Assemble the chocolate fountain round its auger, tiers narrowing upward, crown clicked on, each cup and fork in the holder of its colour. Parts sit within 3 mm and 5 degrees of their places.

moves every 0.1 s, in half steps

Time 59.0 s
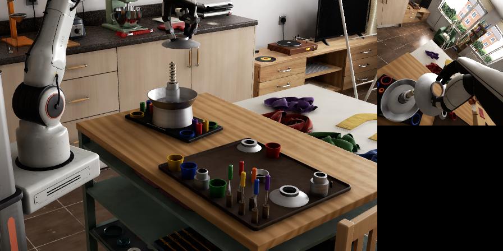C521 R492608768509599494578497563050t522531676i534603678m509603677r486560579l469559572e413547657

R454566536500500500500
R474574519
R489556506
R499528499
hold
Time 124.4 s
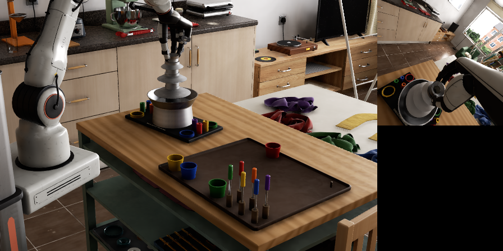C521 R485628774503600503546496589050t522531676i534602678m509602678r485561580l469560573e417547655

Rt500499500i501500500m500499500
R500498497i501501500m500501500
Rt500499500i500501500m500502500
Rt500499500i500502500m500502500
R500496497t500498500i500503500m500503500
R500486497t500493500i500506500m500505500r500499502l501497503
R500474497501500501500t500494500r500497509l500498504
R500470497500500503500t500496500i499503500m500503500r500499507l501497508
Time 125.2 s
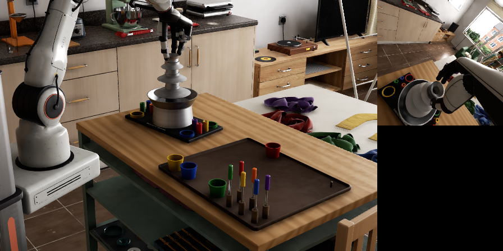C521 R485626773503600503546496589062t521525676i534608678m509608678r486559583l469557575e416547654

R500476494r500499504l501500505
R500486497r500500503l501500503
Rr500500503l500500502
Rr500500503l500500502
Rr500500503l500500502
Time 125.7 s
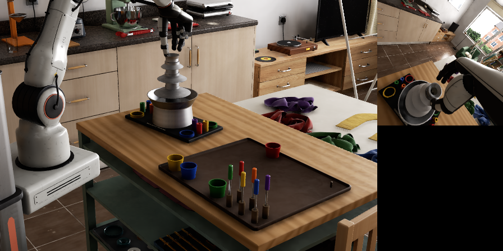C521 R485623773502600503546497589064t521524676i534609678m509609678r486558590l469557581e417547654

Rt500503500i500497500m500497500r500499504l501499503
Rt500508500i500492500m500491500
Rt500512500i500488500m500488500
Rt500511500i500488500m500488500
Rt500510500i500490500m500495500
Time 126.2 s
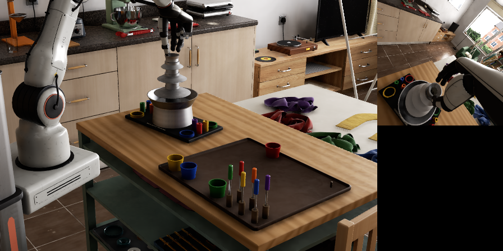C521 R485623773502600503546497589042t521534676i534597678m509597678r486557594l470555584e417547654

Rt500507500i500495500m500495500
Rt500502500i500497500m500496500
Rt500503500
R500500497t500505499i500496499m500497499r500500499l501500499
R500506497t500501500i500499500m500499500r500499500l501500500
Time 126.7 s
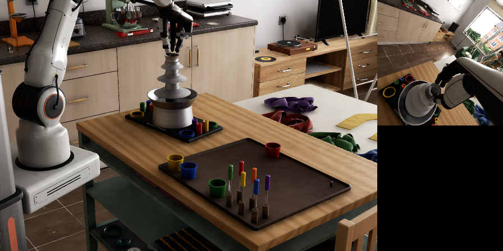C521 R485623773502600503546497589028t522542676i534591678m509591678r486557594l470555584e417547654

R500510497t500503499i500498499m500498499r500500499
R500512497t500499500i500501500m500501500r500500501l500500501
R498512496
R500516497t500498501i500502501
R500522497t500500501i500501500m500499500r500500499
